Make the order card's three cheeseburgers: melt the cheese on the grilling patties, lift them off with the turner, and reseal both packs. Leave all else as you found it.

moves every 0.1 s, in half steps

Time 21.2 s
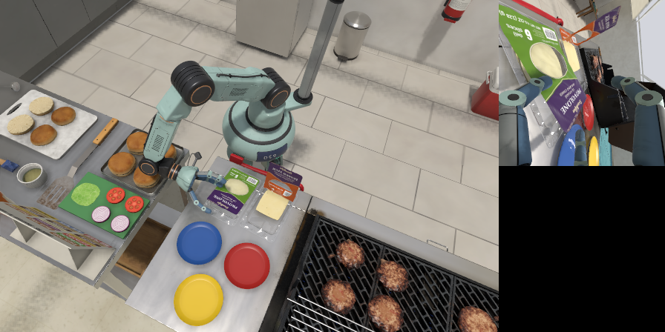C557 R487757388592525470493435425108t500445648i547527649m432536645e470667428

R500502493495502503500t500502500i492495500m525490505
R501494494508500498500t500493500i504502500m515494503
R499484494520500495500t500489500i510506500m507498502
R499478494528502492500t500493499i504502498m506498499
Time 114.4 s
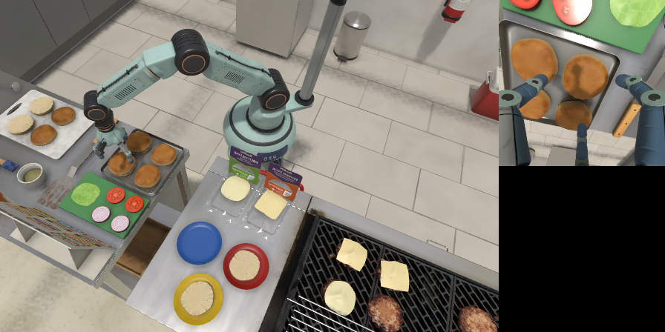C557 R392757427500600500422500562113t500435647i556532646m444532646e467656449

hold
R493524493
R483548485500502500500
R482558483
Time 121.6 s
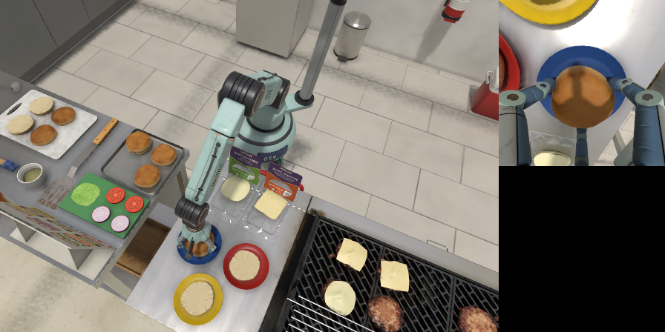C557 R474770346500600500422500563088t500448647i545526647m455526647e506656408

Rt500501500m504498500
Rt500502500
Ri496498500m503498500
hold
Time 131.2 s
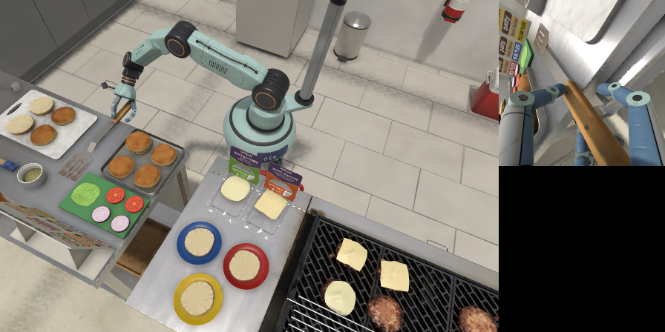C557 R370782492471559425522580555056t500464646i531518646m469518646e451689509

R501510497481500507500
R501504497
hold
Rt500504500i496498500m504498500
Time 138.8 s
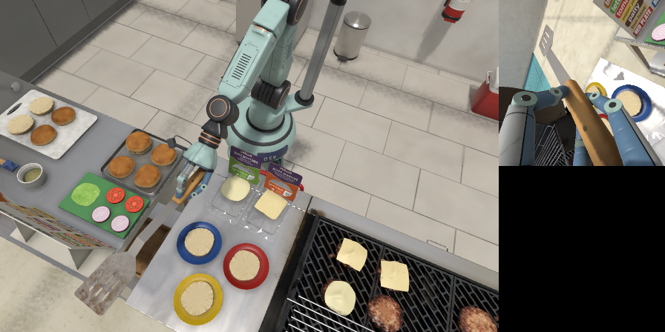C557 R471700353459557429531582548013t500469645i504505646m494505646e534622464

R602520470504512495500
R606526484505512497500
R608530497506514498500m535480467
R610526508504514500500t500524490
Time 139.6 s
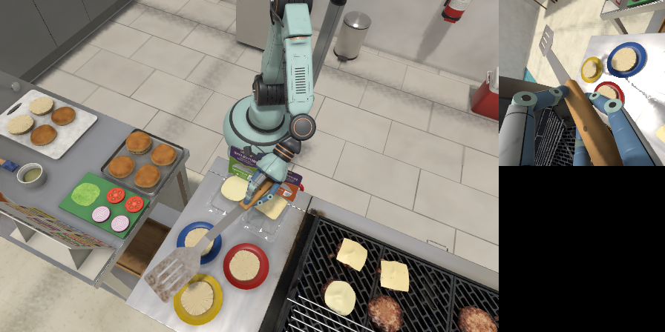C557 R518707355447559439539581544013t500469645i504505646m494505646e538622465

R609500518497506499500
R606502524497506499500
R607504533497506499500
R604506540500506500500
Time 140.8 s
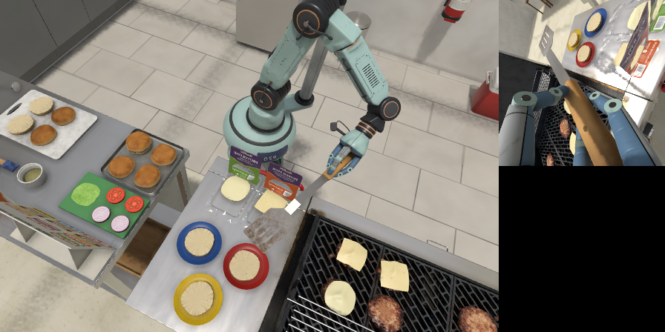C557 R582714386444559442541581542013t500470645i504505646m495505646e555625457

R593528552501492494500
R593534552502492496500
R590540551502490496500
R587546551501490497500
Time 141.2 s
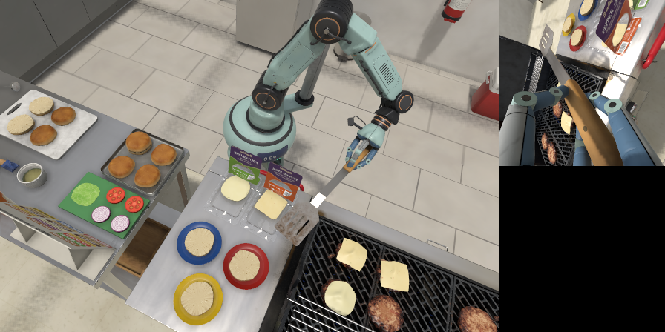C557 R602722398449560439540580545013t500470645i504505646m495505646e567629457

R586550552501492497500
R585554555502492499500
R583554556503490501500m535480465
R580556558503490501500
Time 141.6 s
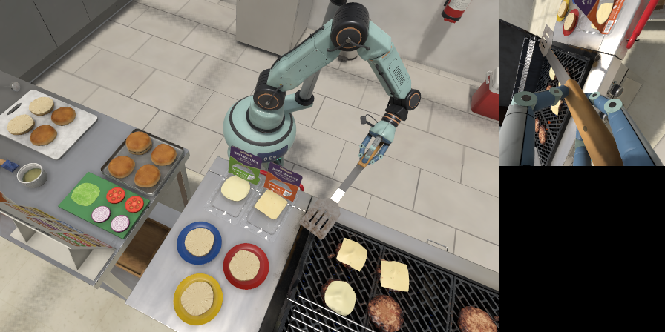C557 R620733410453560436537580548013t500470645i504505646m495505646e583636459

R578556559503488501500
R579556556504488500500
R581556555506486498500
R581552555506486498500
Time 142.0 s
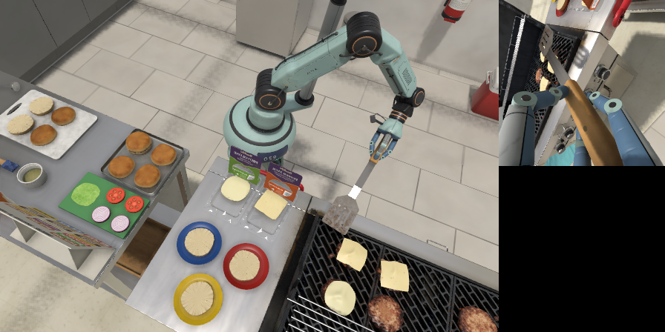C557 R637745423459562433532578553013t500470645i504505646m495505646e597645465

R581550555505488497500
R574546548504490495500
R564540540504490495500
R544530528503492498500
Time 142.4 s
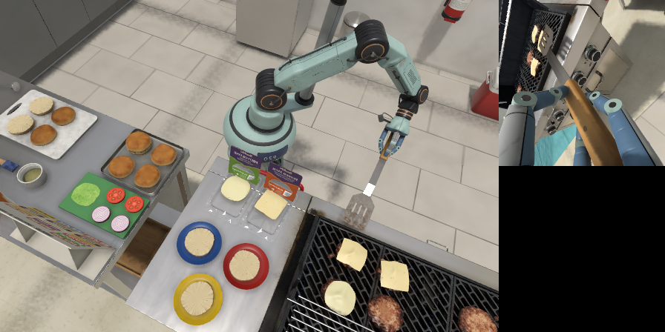C557 R652754433465565432529576557013t500470645i504505646m495505646e607655471

R527518516
R512508507502498499500
Rt499521492i467478467m535479464
Rt499520493i467478467
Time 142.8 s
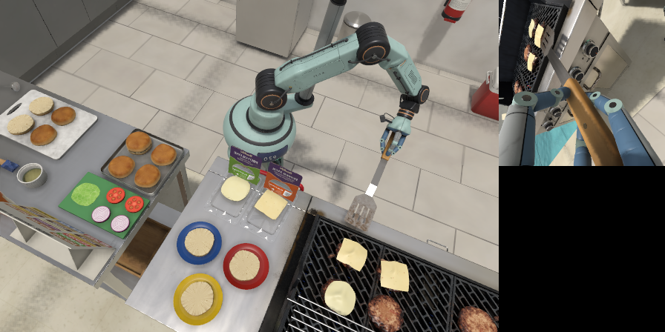C557 R654756435466565432529576559012t500472644i505505647m495506646e609658472

hold
hold
Ri466479466
hold
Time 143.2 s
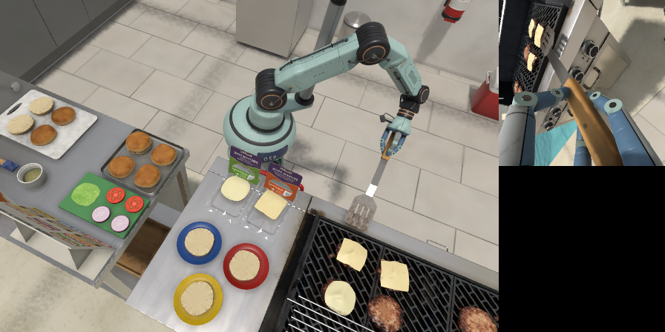C557 R654756435466565432529576559012t500472644i505506647m495506646e609658472

Rt499519493
Rm536478463
hold
hold
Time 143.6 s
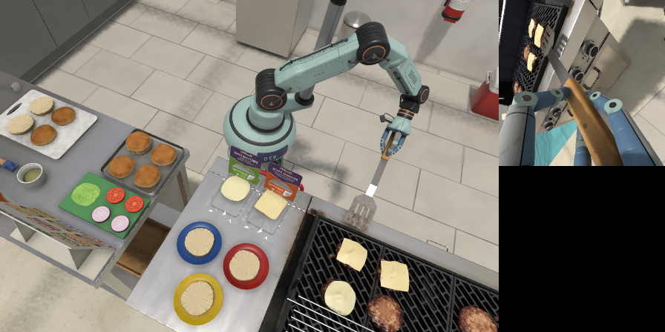C557 R654756435466565432529576559012t500472644i505506647m495506646e609658472

hold
Ri465480465
hold
Rt499519494
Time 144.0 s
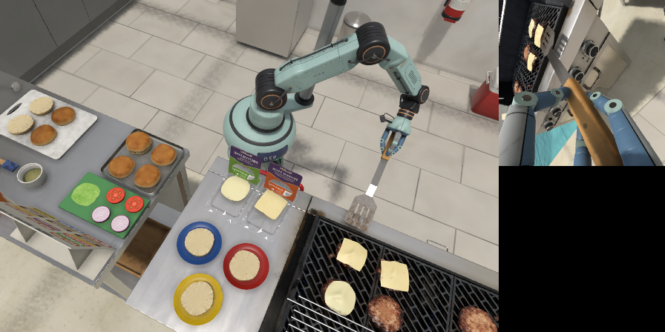C557 R654756435466565432529576559012t500472644i504506647m495506646e609658472

hold
hold
hold
hold
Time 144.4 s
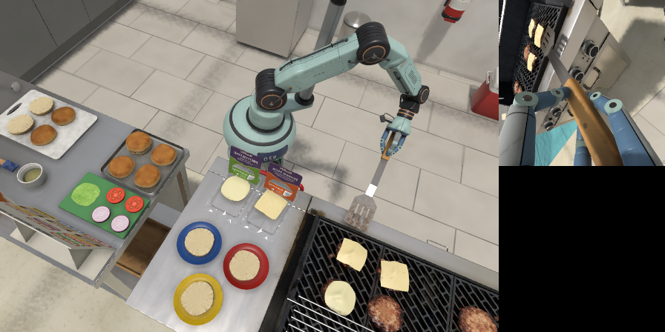C557 R654756435466565432529576559013t500472644i504506647m495506646e609658472

Rm536478462
Ri465480464
Rt499518494
hold
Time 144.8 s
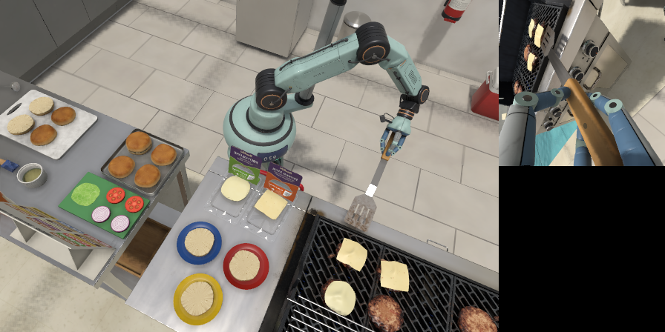C557 R654756435466565432529576559013t500472644i504506647m495506646e609658472

Ri464480464
hold
Rm537478461
hold
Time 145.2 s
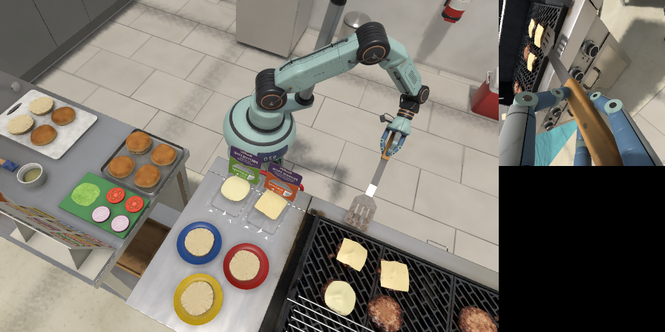C557 R654756435466565432529576559013t500472644i504506647m495506646e609658472

hold
hold
Rt499517495
hold
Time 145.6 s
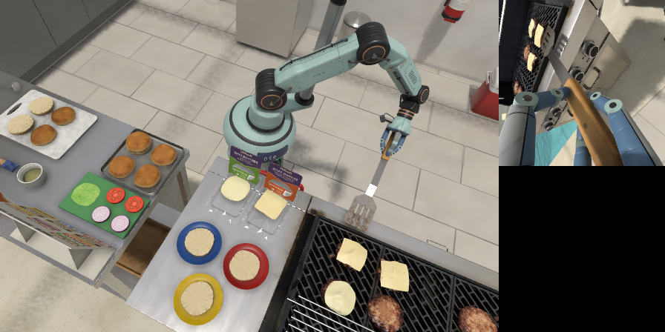C557 R654756435466565432529576559013t500472644i504506647m495506646e609658472

Ri464481463
Rm537478460
hold
hold
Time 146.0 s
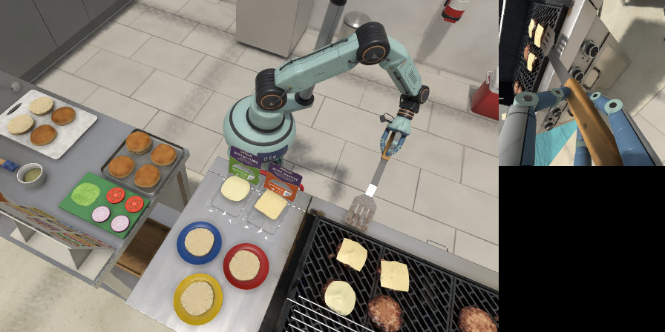C557 R654756435466565432529576559013t500472644i504506647m495506646e609658472

hold
hold
Ri463481463
Rt499516495
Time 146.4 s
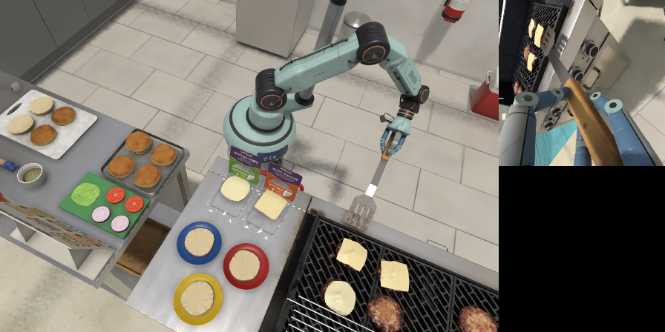C557 R654756435466565432529576559013t500472644i504506647m495506646e609658472

Ri463481462m538477459
hold
hold
hold
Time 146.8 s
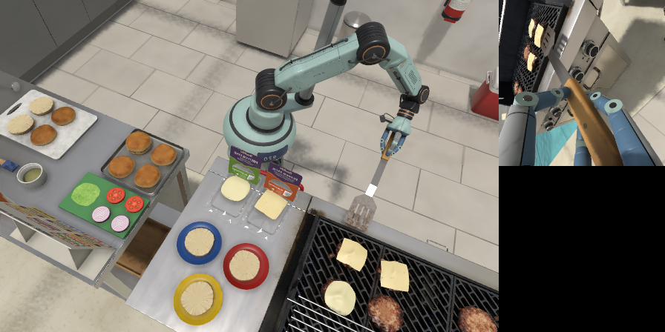C557 R654756435466565432529576559013t500472644i504506647m495506646e609658472

hold
hold
hold
Rt499515496
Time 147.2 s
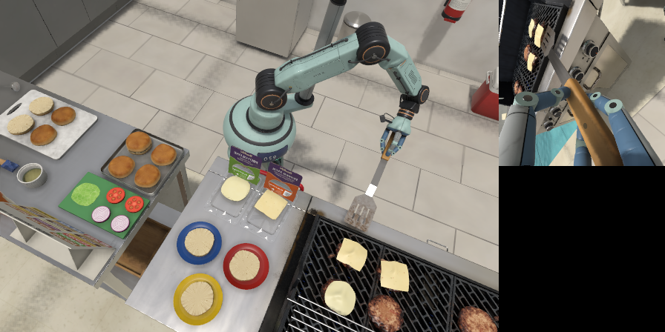C557 R654756435466565432529576559013t500472644i504506647m495506646e609658472

Rm538477458
hold
hold
hold
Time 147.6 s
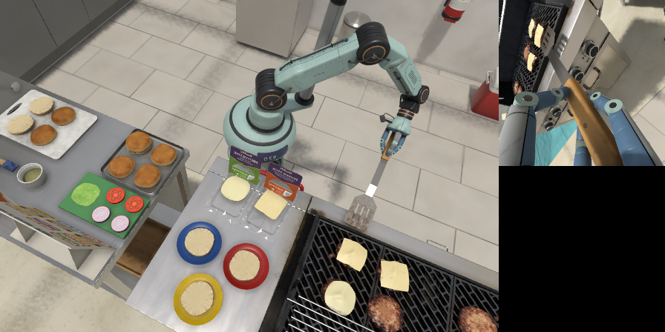C557 R654756435466565432529576559013t500472645i504506647m495506646e609658472

hold
Ri462481461
hold
Rm538477457
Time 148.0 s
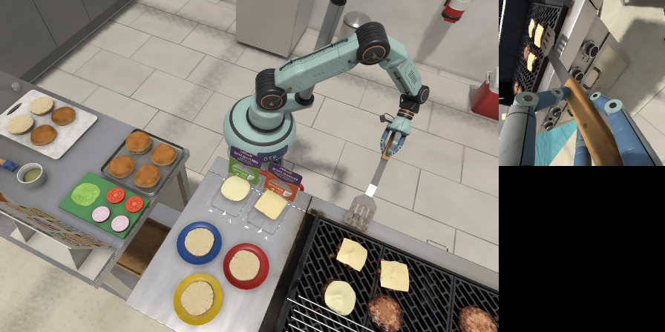C557 R654756435466565432529576559013t500472645i504506647m495506646e609658472

hold
hold
hold
hold
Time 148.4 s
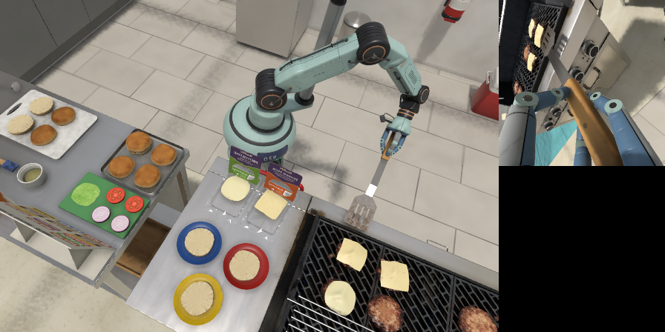C557 R654756435466565432529576559013t500472645i504506647m495506646e609658472

Rt499515496m539477457
Ri462482460
hold
hold
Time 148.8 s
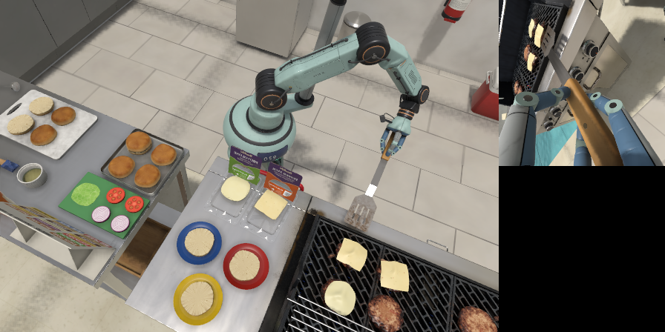C557 R654756435466565432529576559013t500472645i504507646m495506646e609658472

hold
hold
Rt500514496m539477456
hold
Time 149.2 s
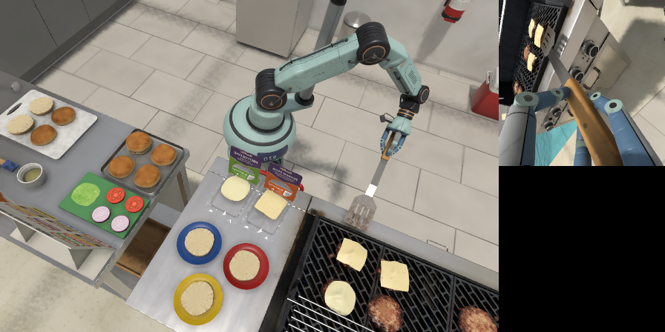C557 R654756435466565432529576559013t500472645i504507646m495506646e609658472

hold
hold
hold
hold
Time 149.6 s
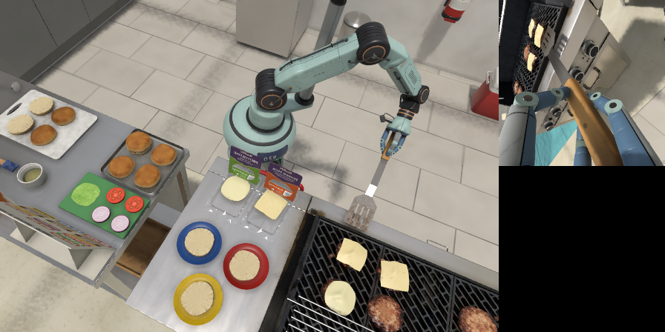C557 R654756435466565432529576559013t500472645i504507646m495506646e609658472

hold
Ri461482459
hold
hold
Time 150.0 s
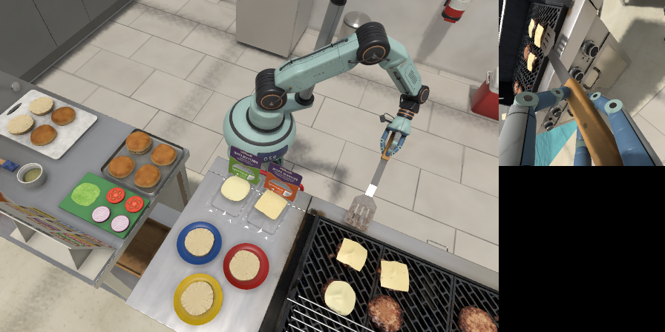C557 R654756435466565432529576559013t500472645i504507646m495506646e609658472

hold
hold
hold
hold
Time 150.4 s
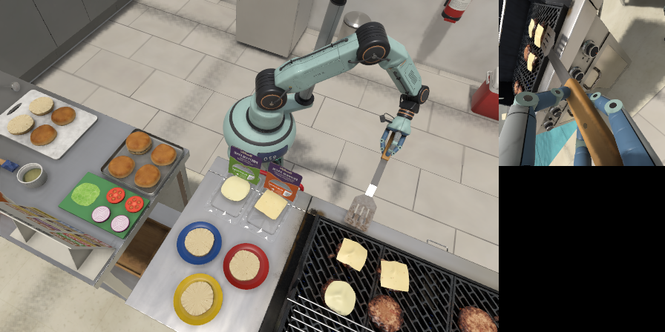C557 R654756435466565432529576559013t500472645i504507646m495506646e609658472

hold
Rm539477455
hold
hold
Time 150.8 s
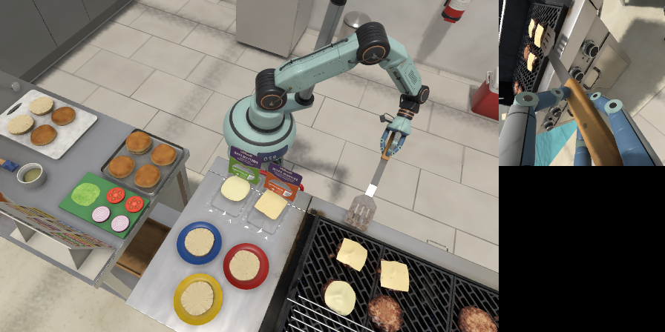C557 R654756435466565432529576559013t500472645i504507646m495506646e609658472

hold
hold
hold
hold
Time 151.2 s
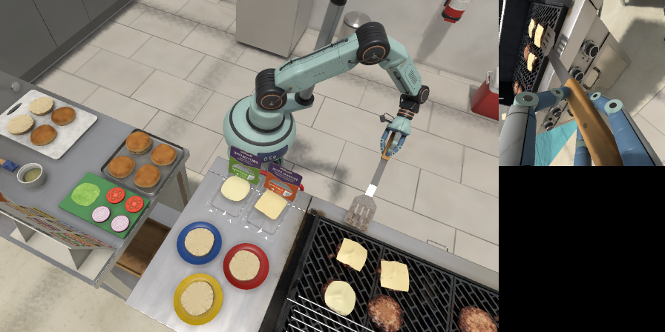C557 R654756435466565432529576559013t500472645i504507646m495506646e609658472

hold
hold
hold
hold
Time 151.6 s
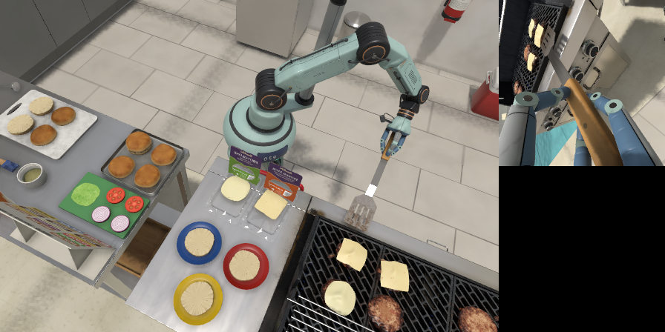C557 R654756435466565432529576559013t500472645i504507646m495506646e609658472

hold
hold
hold
Rm540477455
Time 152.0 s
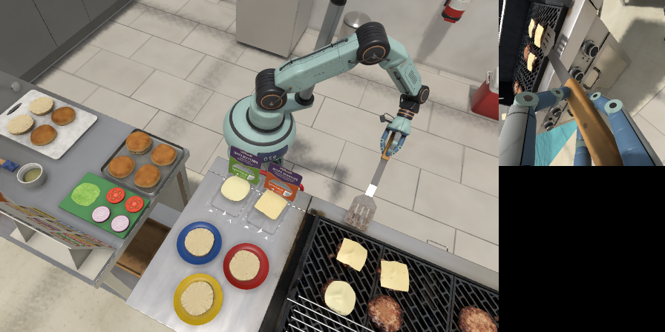C557 R654756435466565432529576559013t500472645i504507646m495506646e609658472

hold
hold
hold
hold
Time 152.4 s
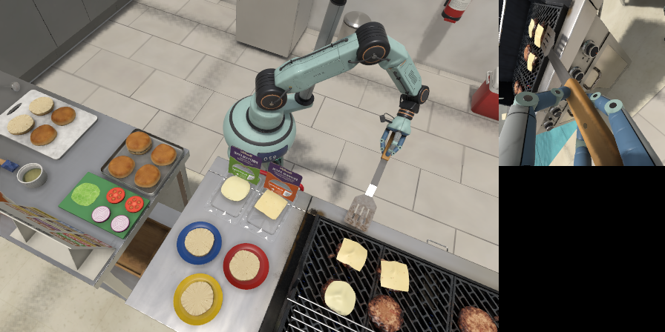C557 R654756435466565432529576559013t500472645i504507646m495506646e609658472

hold
hold
hold
hold
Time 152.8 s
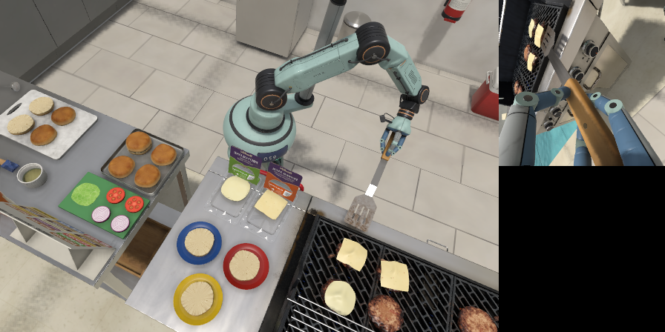C557 R654756435466565432529576559013t500472645i504507646m495506646e609658472

hold
hold
hold
Ri461481458
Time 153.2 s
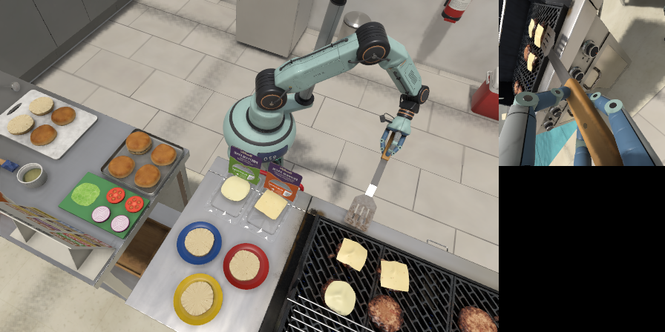C557 R654756435466565432529576559013t500472645i504507646m495506646e609658472

hold
hold
hold
hold
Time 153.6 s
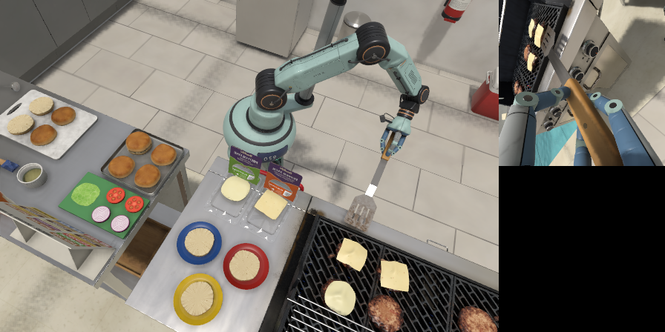C557 R654756435466565432529576559013t500472645i504507646m495506646e609658472

hold
hold
Rm540478454
hold
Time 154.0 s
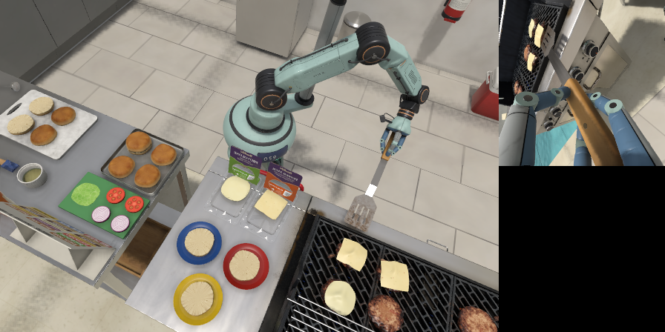C557 R654756435466565432529576559013t500472645i504507646m495506646e609658472

Rt500513496
hold
hold
hold
